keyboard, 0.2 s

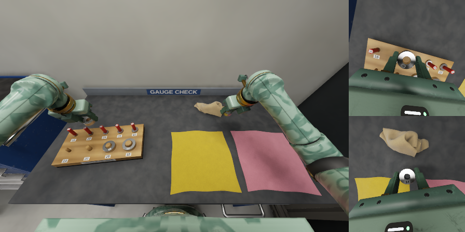R 250 403 372, -9 93 37, 97 0 23, 39. L -373 397 315, -5 96 29, 99 0 16, 45. Base. Head 0 50. Camera 1346, 0 77 64, 100 0 0

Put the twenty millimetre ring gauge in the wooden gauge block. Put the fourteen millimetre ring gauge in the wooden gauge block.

R> a29 r2 s24 q5 x10 L> a1 f4 s36 x10
